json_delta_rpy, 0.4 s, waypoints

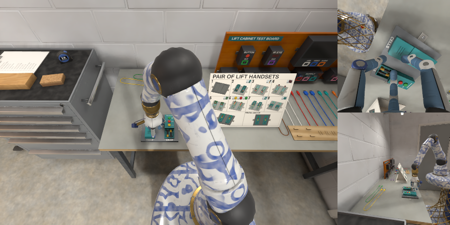R 416 224 71, 0 1 -100, 100 0 0, 38, tips 0 -27 147, 24 14 147, -23 14 147. Base. Camera 12 152 795, 58 0 -82, 0 -100 0

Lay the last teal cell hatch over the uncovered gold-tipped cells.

{"arm": {"position": {"x": -50.0, "y": -144.5, "z": -1.1}, "rotation": {"roll": -0.1, "pitch": 0.1, "yaw": 0.0}, "grip": 0.26, "thumb": {"thumb_x": 0.0, "thumb_y": 0.9, "thumb_z": 0.0}, "index": {"index_x": -0.6, "index_y": -0.4, "index_z": 0.0}, "middle": {"middle_x": 0.5, "middle_y": -0.5, "middle_z": 0.0}}, "base": {"forward": 0.1, "left": -0.1, "turn_left": 0.0}}
